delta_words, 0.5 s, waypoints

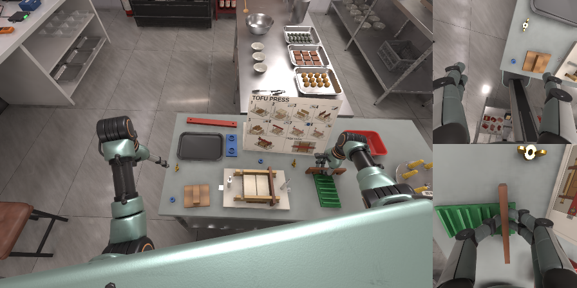R 497 822 371, 0 100 0, 3 0 100, 6, tips 0 -12 145, 12 11 146, -12 11 146. L -260 632 287, 0 100 0, 99 0 17, 126, tips 0 75 145, 12 -74 147, -12 -74 147. Base. Camera 1689, 0 85 53, 100 0 0

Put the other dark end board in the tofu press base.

R left 9 up 40 away 3 ccw 5 close 6t500520490i500484493m500484492 L right 0 tipaway 0 B500500500
